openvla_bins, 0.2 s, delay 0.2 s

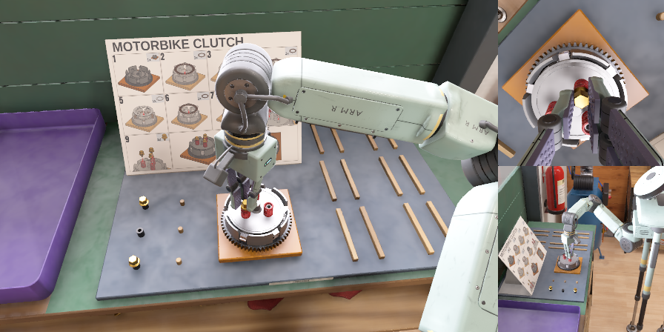R -5 60 597, 0 70 72, -80 -43 42, 13. Camera 590, 0 -69 -72

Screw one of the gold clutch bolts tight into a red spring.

127 128 128 128 184 186 19
